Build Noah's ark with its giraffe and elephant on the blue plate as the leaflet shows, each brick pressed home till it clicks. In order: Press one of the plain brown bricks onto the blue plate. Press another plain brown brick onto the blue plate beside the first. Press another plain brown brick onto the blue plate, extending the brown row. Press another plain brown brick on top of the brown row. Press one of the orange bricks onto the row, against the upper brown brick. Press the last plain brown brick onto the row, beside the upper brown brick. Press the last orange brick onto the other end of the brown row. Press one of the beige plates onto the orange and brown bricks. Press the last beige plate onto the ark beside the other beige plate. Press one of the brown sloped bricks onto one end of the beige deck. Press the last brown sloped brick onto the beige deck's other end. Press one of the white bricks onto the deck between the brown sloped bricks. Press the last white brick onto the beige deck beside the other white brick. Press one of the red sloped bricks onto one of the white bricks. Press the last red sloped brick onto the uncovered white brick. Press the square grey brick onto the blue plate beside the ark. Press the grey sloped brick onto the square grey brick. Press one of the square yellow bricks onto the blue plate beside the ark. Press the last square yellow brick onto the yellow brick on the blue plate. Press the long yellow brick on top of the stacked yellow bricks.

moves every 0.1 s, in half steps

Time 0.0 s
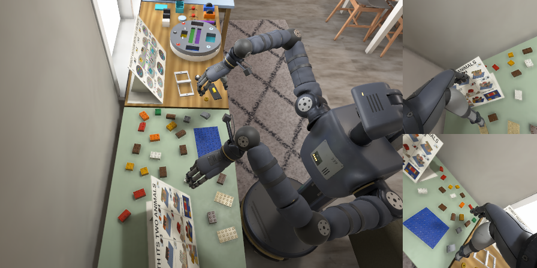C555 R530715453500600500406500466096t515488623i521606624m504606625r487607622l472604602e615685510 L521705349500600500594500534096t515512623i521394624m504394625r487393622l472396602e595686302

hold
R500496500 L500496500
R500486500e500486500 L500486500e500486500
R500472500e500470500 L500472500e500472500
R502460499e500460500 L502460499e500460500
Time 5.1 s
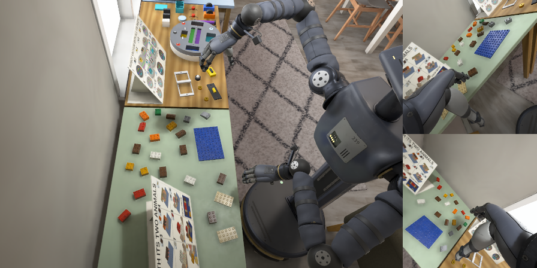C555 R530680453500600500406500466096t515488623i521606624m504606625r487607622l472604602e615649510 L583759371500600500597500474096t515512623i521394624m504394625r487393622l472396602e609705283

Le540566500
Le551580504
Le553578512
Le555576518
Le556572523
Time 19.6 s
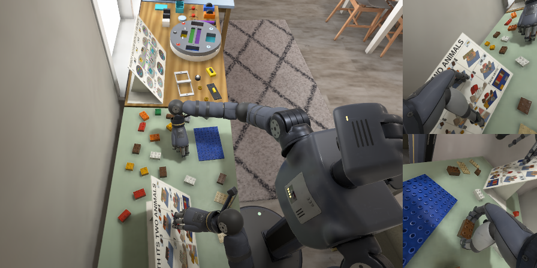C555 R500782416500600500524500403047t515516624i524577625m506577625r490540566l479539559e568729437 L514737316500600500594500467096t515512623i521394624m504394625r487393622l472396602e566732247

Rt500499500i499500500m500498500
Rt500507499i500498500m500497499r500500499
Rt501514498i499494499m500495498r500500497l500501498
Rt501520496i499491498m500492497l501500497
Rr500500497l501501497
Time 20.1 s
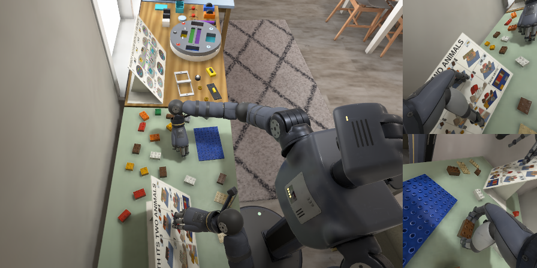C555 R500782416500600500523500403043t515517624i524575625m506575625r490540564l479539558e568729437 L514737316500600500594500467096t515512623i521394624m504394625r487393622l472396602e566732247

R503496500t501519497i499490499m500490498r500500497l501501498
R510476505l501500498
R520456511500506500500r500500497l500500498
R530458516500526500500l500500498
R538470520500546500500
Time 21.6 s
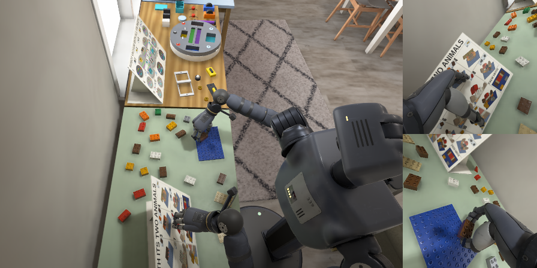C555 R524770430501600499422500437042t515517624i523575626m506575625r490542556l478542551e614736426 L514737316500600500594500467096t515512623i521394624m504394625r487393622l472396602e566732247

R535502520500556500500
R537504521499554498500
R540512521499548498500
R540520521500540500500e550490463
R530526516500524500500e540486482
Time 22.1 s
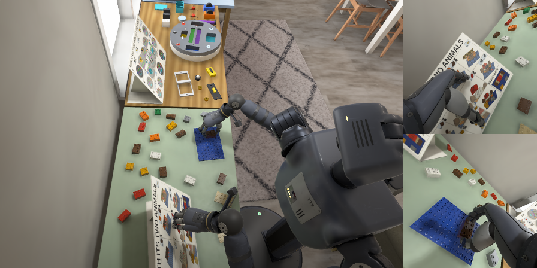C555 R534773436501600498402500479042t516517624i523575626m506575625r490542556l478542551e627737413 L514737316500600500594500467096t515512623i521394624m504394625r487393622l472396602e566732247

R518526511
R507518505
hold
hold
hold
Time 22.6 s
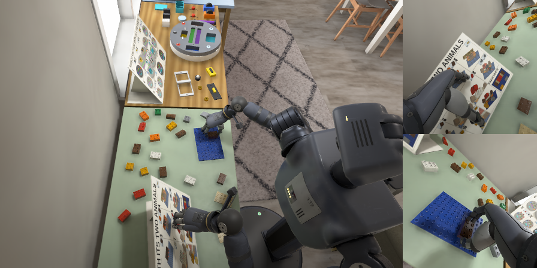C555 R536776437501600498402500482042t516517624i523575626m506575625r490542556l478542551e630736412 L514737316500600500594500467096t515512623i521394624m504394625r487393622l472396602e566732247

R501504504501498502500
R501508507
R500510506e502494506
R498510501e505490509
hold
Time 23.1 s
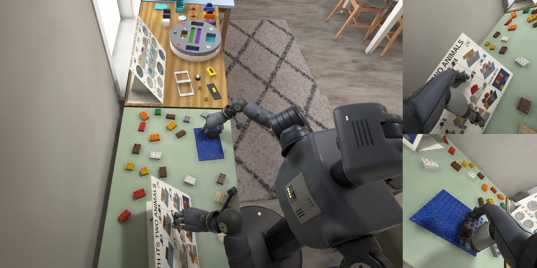C555 R536778438500600499402500482042t516517624i523575626m506575625r490542556l478542551e630735413 L514737316500600500594500467096t515512623i521394624m504394625r487393622l472396602e566732247

hold
Rt500519497i500490498r499501499
hold
hold
R501502502497500500500
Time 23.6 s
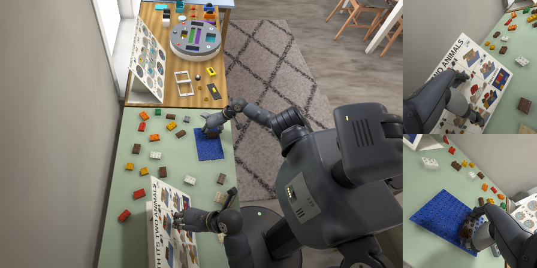C555 R536778438500600499402500482042t515517625i524574626m506575625r490543556l478542551e630735413 L514737316500600500594500467096t515512623i521394624m504394625r487393622l472396602e566732246

hold
R500502500497500500500
R500502500t502520496m500491498
R500504500
R500504500
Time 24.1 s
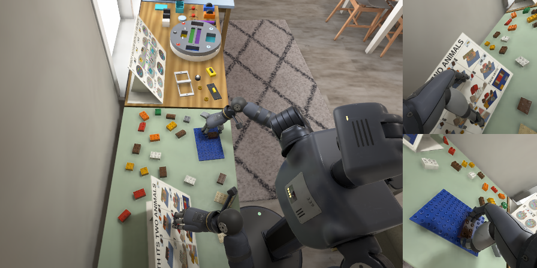C555 R536779438500600497402500482042t515517625i524574626m507575625r489543556l478542551e630735413 L514737316500600500594500467096t515512623i521394624m504394625r487393622l472396602e566732246

R500504500
hold
hold
R500500500
R500498500
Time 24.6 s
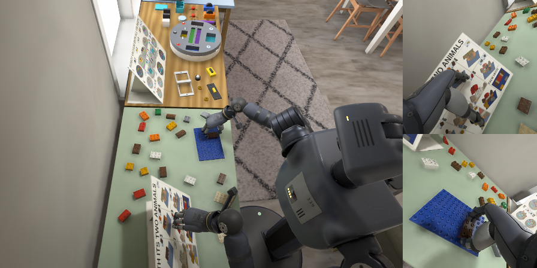C555 R536779438500600497402500482042t515517625i524574626m507575625r489543556l478542551e630735413 L514737316500600500594500467096t515512623i521394624m504394625r487393622l472396602e566732246

R500498500500502500500
hold
R500500500500502500500t503520496
R500502500
R500504500
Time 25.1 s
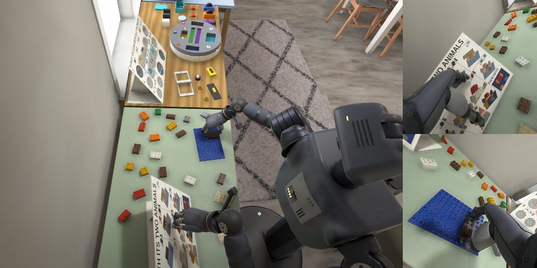C555 R536779439500600497401500483042t516517625i524574626m507575626r489543556l478542551e630735413 L514737316500600500594500467096t515512623i521394624m504394625r487393622l472396602e566732246

R500504500
R500504500
hold
hold
R500508500t503529493i498486497m499486496r500500501
R500510500t504535489i497482495m499483494
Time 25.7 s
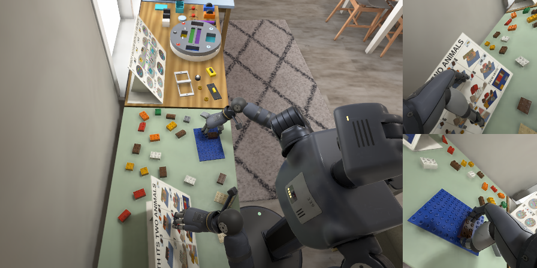C555 R536780438500600497401500483042t515517625i524574625m507574625r490543556l478542551e630735413 L514737316500600500594500467096t515512623i521394624m504394625r487393622l472396602e566732246

R500512500t504538488i497481495m499482494e501498504
R500514500r500501499e505492509
Rt505538488
hold
hold
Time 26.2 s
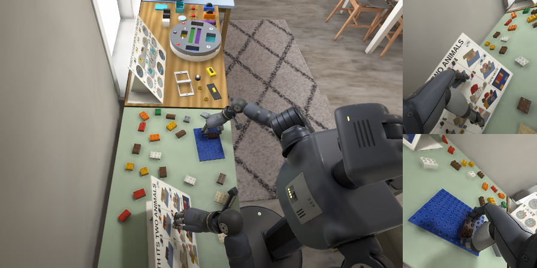C555 R536780438500600497402500483041t515517625i523574625m507574625r490543556l478542551e631734414 L515737316500600500594500467096t515512623i521394624m504394625r487393622l472396602e566732247

R501516502
R501520502
hold
hold
hold
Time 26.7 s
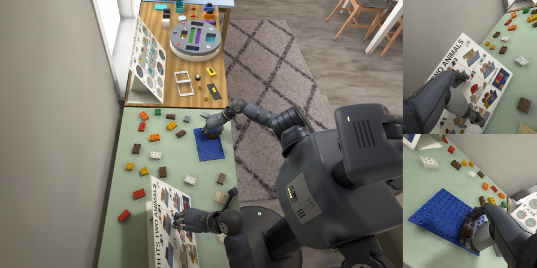C555 R536780438500600497402499483041t515517624i523574625m507574625r490543556l478542551e631734414 L515737316500600500594500467096t515512623i521394624m504394625r487393622l472396602e566732246

R498520501
R498526501
R501526502t503538488m499482494
R501528502
hold
hold
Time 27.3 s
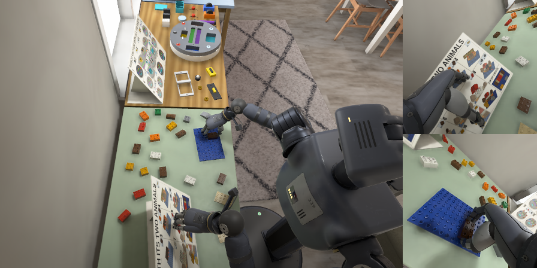C555 R536781438500600497401499483041t515517624i523573625m506573624r490543556l478542551e630734414 L515737316500600500594500467096t515512623i521394624m504394625r487393622l472396602e566732246

R503520503
R503512503t502530493i499487498m500487497
R503506503t501510498i500495499m500495499
R501502502t500499500i500501500m500501500
R501500502t500498500i500502500m500502500
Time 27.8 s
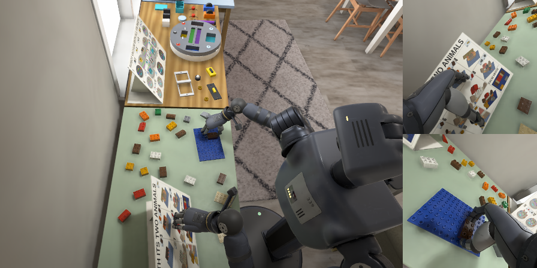C555 R536781438500600497401500483043t515515624i524574625m506574625r490543556l478542551e631734414 L514737316500600500594500467096t515512623i521394624m504394625r487393622l472396602e566732246

R501498502t500497500i499503500m500503500
Rt500497500i500504500m500504500
R500498500t500493500i500508500m500508500r500498503l501498503
Rt500496500r500496505l500499502
Rt500498500r500499505l501498505
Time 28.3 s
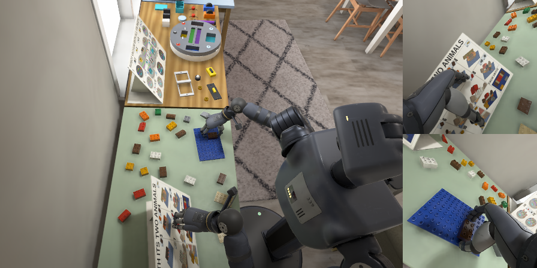C555 R536780439500600497401500483059t515509624i523583625m507583625r490540559l478540553e631734414 L514737316500600500594500467096t515512623i521394624m504394625r487393622l472396602e566732247

R502496499r500499503l500499504
R502480487t500501500r500500502l500499502
R505464472500496500500m500500501r500500502l500500502
R510458447500482500500r500500502
R514464424500466500500r500500502l501500502
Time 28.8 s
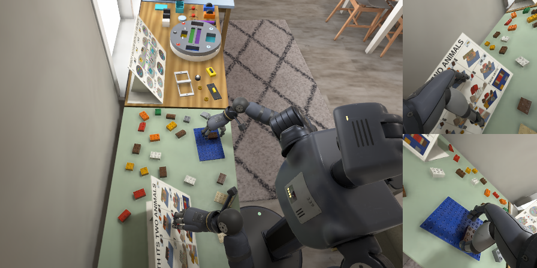C555 R538773430501600497403500474059t515510624i523583625m507584626r490541563l478539558e633732414 L514737316500600500594500467096t515512623i521394624m504394625r487393622l472396602e566732247

R516474415501454502500r500500502l501500502
R517482412503450500500r500500502
R517488412502448499500r500500502e503488516
R515492410500446500500
R515496410500446503500
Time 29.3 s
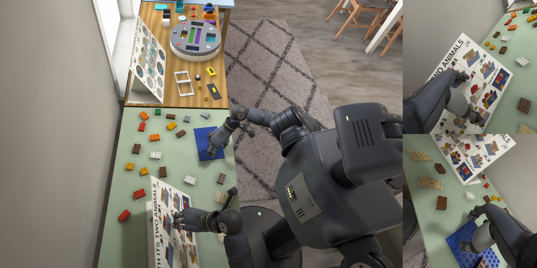C555 R542769407501600499426500433059t515510624i523583625m507584626r490540566l479539559e635727418 L514737316500600500594500467096t515512623i521394624m504394625r487393622l472396602e566732247

R518498411501448502500
R517500412500448500500
R516502415500450500500e468508525
R513506423498458501500e472514513
R512512434498470501500
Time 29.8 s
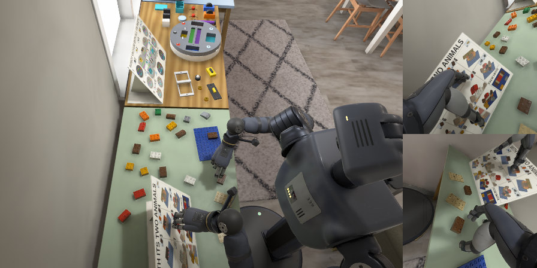C555 R546770384500600500461500408059t515510624i523583625m507584626r490540566l479539559e629728424 L514737316500600500594500467096t515512623i521394624m504394625r487393622l472396602e566732247

R509518455
R505520475500496500500
R501512489
R500504497
hold
hold
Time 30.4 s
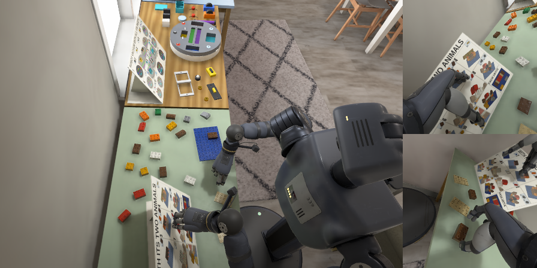C555 R547773379500600500465500406059t515510624i523583625m507584626r490540566l479539559e628730423 L514737316500600500594500467096t515512623i521394624m504394625r487393622l472396602e566732247

R500512503
R500524506499502498500
R498532504
R498532501
R500526500
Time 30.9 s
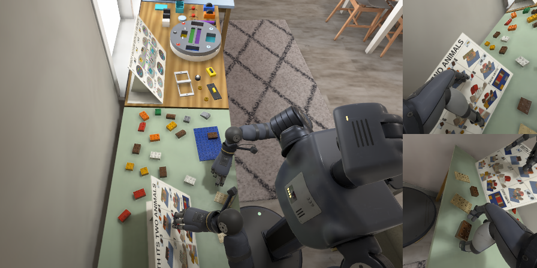C555 R547779380501600500464500407059t515510624i523583625m507584626r490540566l479539559e628730422 L514737316500600500594500467096t515512623i521394624m504394625r487393622l472396602e566732247

R500518500t500504500i500495500m500495500
R500510500t500505500
R500504500t500505500i500495500m500494500
Rt500504500i500495500m500494500
Rt500504500i500495500m500494500
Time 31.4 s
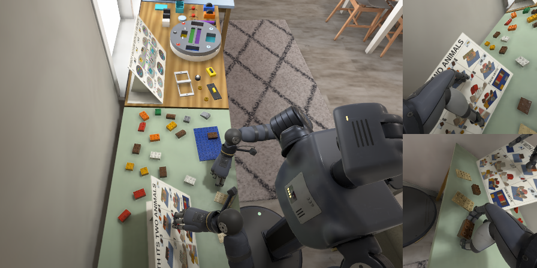C555 R547782380501600500464500407047t515515624i523577625m506577626r490540566l479539559e629731421 L514737316500600500594500467096t515512623i521394624m504394625r487393622l472396602e566732247

Rt500504500i500496500m500494500
Rt500499500i500499500m500500499
Rt500507499i500498500m500497499r500500499
Rt501515498i500495500m500494498r500500497l500500497
Rt501521496i499492498m499490497
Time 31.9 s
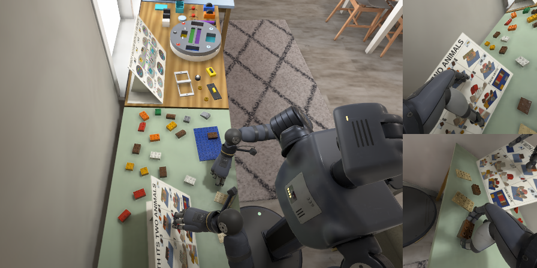C555 R547782380500600500464500407044t515516624i524575625m507575625r490540565l479539559e629731421 L514737316500600500594500467096t515512623i521394624m504394625r487393622l472396602e566732247

Rr500500497l501500497
R501498502i499490498m499488497r500500497l501501498
R498480510l501501498e503496503
R495460522500502500500r500500497l500500498e502492509
R492454543500518500500t501520496m500489497l500500498e514486507
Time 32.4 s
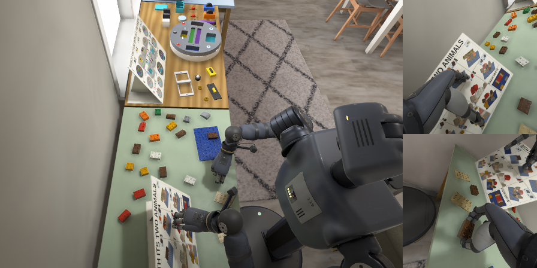C555 R546778382500600500463500407042t515516624i523574625m506574625r490540561l479540555e629730422 L514737316500600500594500467096t515512623i521394624m504394625r487393622l472396602e566732246

R490460562500536500500r500501497l500500498
R488468571499546498500
R487476574499550498500r500501498l500501498
R487484574500552500500
R485488574502552499500
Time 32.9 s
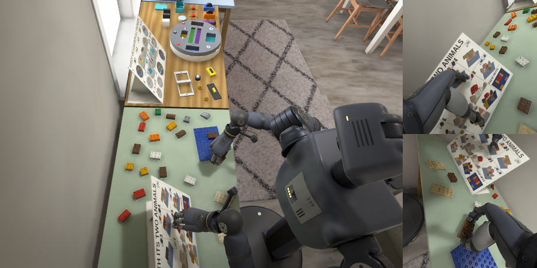C555 R543770401501600499429499429042t515516624i523574625m506574625r490541557l478541552e636727419 L514737316500600500594500467096t515512623i521394624m504394625r487393622l472396602e566732247

R485490574500552497500r500501499l500501499e509510474
R486492576500552500500e505514472
R486496576500552500500e502516475
R487500574500548500500e494516481
R486508567500536500500
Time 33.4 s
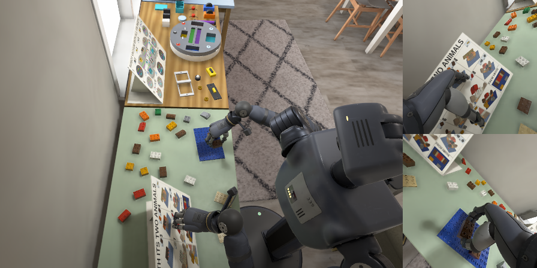C555 R539768421501600497405500469042t515517624i523574625m506574625r490542556l478542551e637730413 L514737316500600500594500467096t515512623i521394624m504394625r487393622l472396602e566732247

R490518556500524500500
R493524538502512499500
R496524520
R500514506
hold
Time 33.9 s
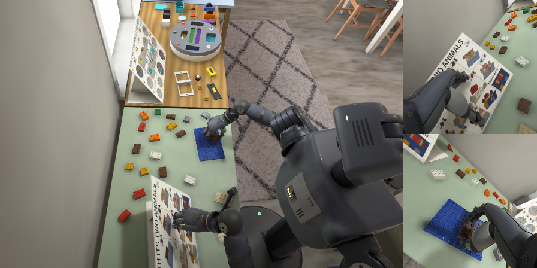C555 R538773430501600497402501480042t515517624i523574625m506574625r490542556l478542551e634732413 L514737316500600500594500467096t515512623i521394624m504394625r487393622l472396602e566732247

R502500499
R500500500
R500502500
R500506500501500502500
R500512500
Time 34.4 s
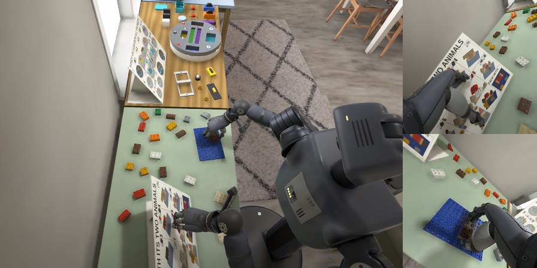C555 R538774430500600498402500480042t515517624i523574625m506574625r490542556l478542551e635732412 L514737316500600500594500467096t515512623i521394624m504394625r487393622l472396602e566732247

R502516499501498502500
R500518500
R498516501
R498512501
hold
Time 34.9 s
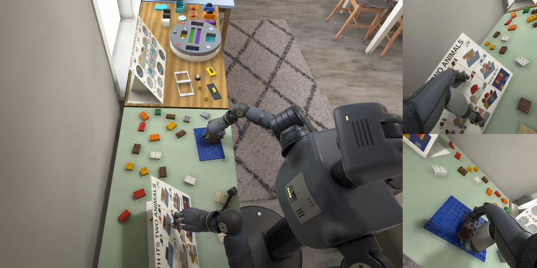C555 R538778430500600499402500479042t515517624i523574625m506574625r490542556l478542551e634733411 L514737316500600500594500467096t515512623i521394624m504394625r487393622l472396602e566732247

hold
R500500500
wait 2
R501502502
R500504503499500498500
R500506503
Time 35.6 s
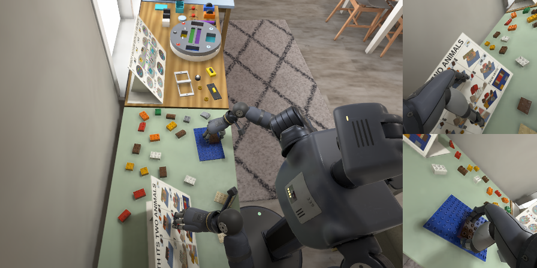C555 R538779431501600498402500479042t515517624i523574625m506574625r490542556l478542551e634733411 L514737316500600500594500467096t515512623i521394624m504394625r487393622l472396602e566732247

R500504500
R500504500
R500504500
R500504500
hold
hold
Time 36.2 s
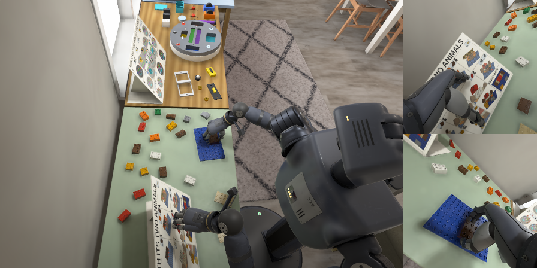C555 R538780431501600498402500479042t515516624i523574625m506574625r490542556l478542551e634733411 L514737316500600500594500467096t515512623i521394624m504394625r487393622l472396602e566732247

R500510500t501529493i499486497m500486496r499501500
R500516500t502536490i499483496m500482495
R502522499t502536489m499483494
R502528499t502537489i498483496e503498503
R500528500r500500499e505492512
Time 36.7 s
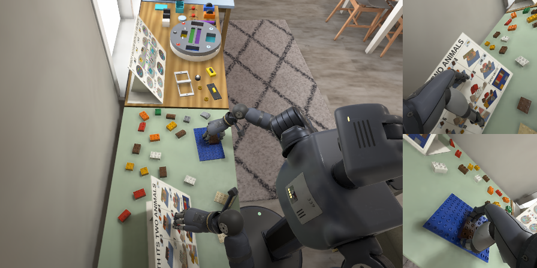C555 R537781430500600499402500480041t514516624i524573625m506572625r490543556l478542551e634733412 L515737316500600500594500467096t515512623i521394624m504394625r487393622l472396602e566732246

R501528502e505490512
Re501496504
R501526502
R501518502
R501510502t503529494i499488498m500487497
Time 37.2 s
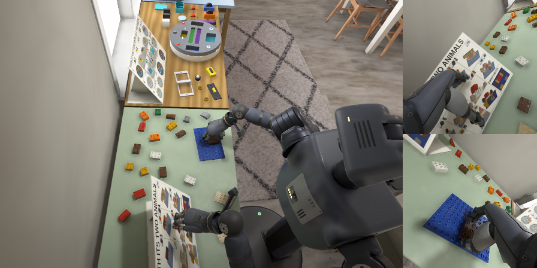C555 R537781430500600499402500479041t514516624i523572625m506572624r490543556l478542551e635731414 L515737316500600500594500467096t515512623i521394624m504394625r487393622l472396602e566732246

R501504502t501510499i500496499m500495499
R501500502t500499500i500501500m500501500
R503498500t500498500i500502500m500502500
R503496500t500497500i500503500m500503500
Rt500497500i500504500m500504500
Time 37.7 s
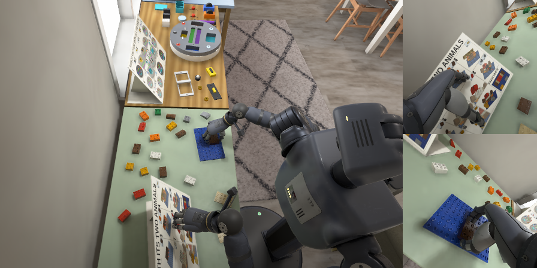C555 R538780430501600498402500479048t514512624i523575625m506575625r490543556l478542551e635730414 L514737316500600500594500467096t515512623i521394624m504394625r487393622l472396602e566732247

Rt500495499i500508500m500509500r500499504l500498504
Rt501497500l500499503
Rr500498507l501498506
R499496498i501502501m500502501r500500504l501500503
R501476492t500501500r500500504l500500503
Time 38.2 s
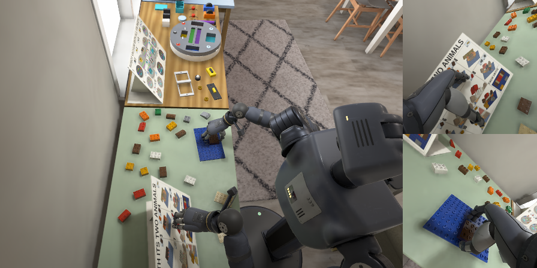C555 R538780430501600498402500479060t515509624i524583625m506584625r490541563l478540556e635730414 L514737316500600500594500467096t515512623i521394624m504394625r487393622l472396602e566732247

R500454479500498500500r500500502l500500502
R499444450500486500500r500500502
R497446423500472500500
R497458408500458500500r500499501l501500501
R497470402500450500500r500499501
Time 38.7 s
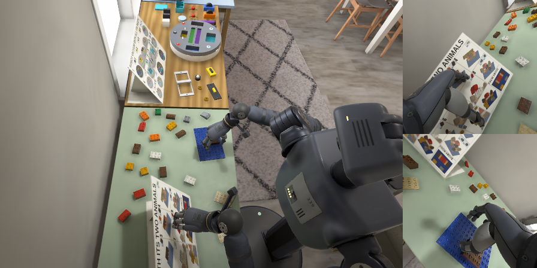C555 R537767413501600499410501457059t515510624i524583626m506584626r490541565l478540558e636727419 L514737316500600500594500467096t515512623i521394624m504394625r487393622l472396602e566732247

R498480399500446500500e472498535
R499484398500444500500r500500501l500499501e459504535
R498488396500444500500e447508540
R496492398498444501500e435514540
R496494398498444501500e422520535
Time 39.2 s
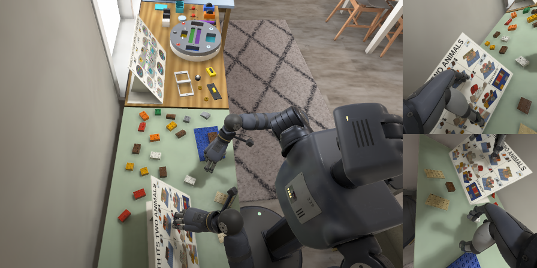C555 R537763385501600500443501418059t515510624i524583626m506584626r490540566l478539560e624728429 L514737316500600500594500467096t515512623i521394624m504394625r487393622l472396602e566732246

R496496398498446501500e406522528
R495498396498446501500e395528519
R498500396500446500500e386532506
R498502396500446500500e382536488
R496506398497446500500e382538470
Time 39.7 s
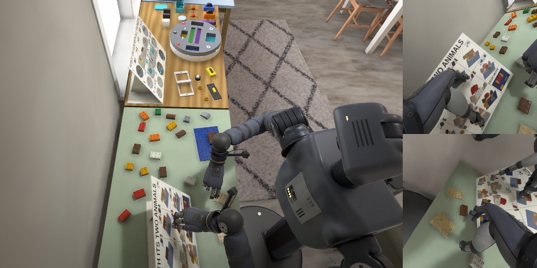C555 R537763358500600501490501401059t515510624i524583626m506584626r490540566l478539560e596736432 L514737316500600500594500467096t515512623i521394624m504394625r487393622l472396602e566732247

R495512399497446500500e389540451
R496520403498450501500e403536436
R496528416498462501500e434530438
R498532433497478500500e463524448
R499532459499490498500e488516465
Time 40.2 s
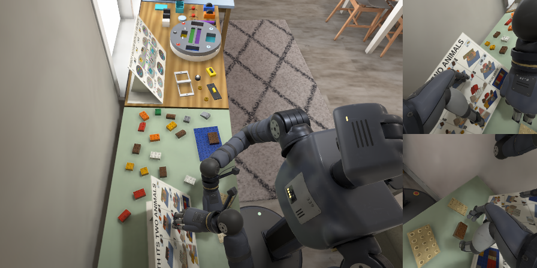C555 R536770336500600500524500403059t515510624i524583626m506584626r490540566l478539560e574745418 L514737316500600500594500467096t515512623i521394624m504394625r487393622l472396602e566732247

R499528480
R500518494498500501500
hold
R500500500
hold
R500502500
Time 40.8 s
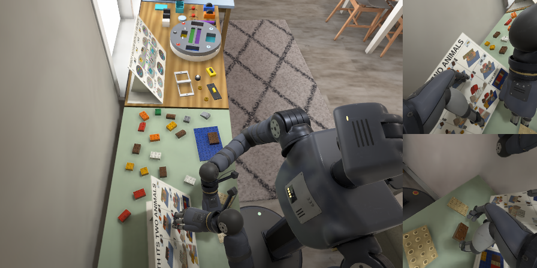C555 R536773335500600500525500403059t515510624i524583626m506584626r490540566l478539560e575746416 L514737316500600500594500467096t515512623i521394624m504394625r487393622l472396602e566732246

R499512498
R497524500500502500500
R497530500
R498530501
R500524500
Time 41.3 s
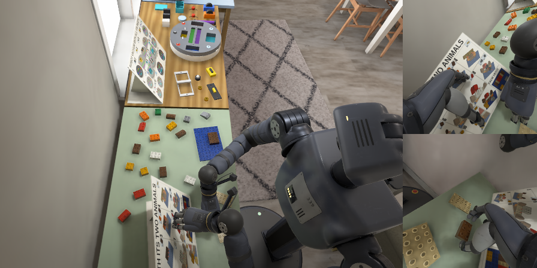C555 R535780335500600500524500403059t515510624i524583626m506584626r490540566l478539560e577746416 L514737316500600500594500467096t515512623i521394624m504394625r487393622l472396602e566732246

R500518500t500505500i500497499m501496499
R500510500m501495499
R500506500t500505500i500495500m500495500
Rt500504500i500495500m500496500
Rt500504500i500495500m500496500
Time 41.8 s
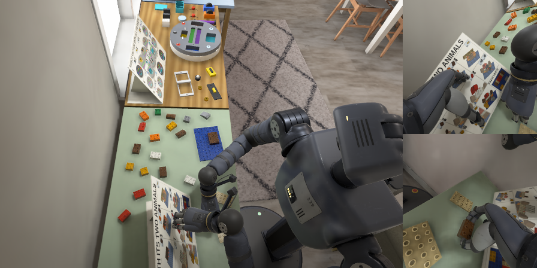C555 R535782335500600500524500403047t515515624i524577625m506578625r490540566l478539560e577746416 L514737316500600500594500467096t515512623i521394624m504394625r487393622l472396602e566732246

Rt500504500i500495500m500495500
Rt500499500i500499500
Rt500503500i500499500m500499500
Rt501511498i499496499m500497499r500500498l501501498
Rt501519497i499492499m500494498r500500497
Rt501519497i499491499m500493498l501501497
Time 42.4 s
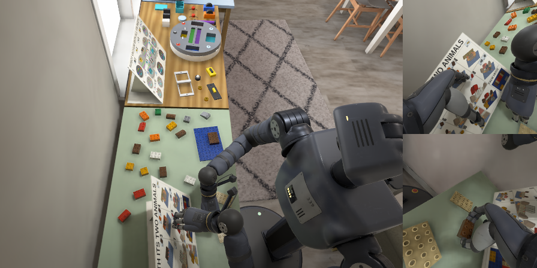C555 R535782335500600500524500403043t515517624i524576625m507576625r490540565l479540558e577746416 L514737316500600500594500467096t515512623i521394624m504394625r487393622l472396602e566732246

R500496503t501519497i499489499m499491498r500500497
R500480516i499489498m499490498r500500497l500500498
R502464533500504500500l500500498
R503460558499518498500r500500497l500500498e532478546
R505466580499534498500e559470560
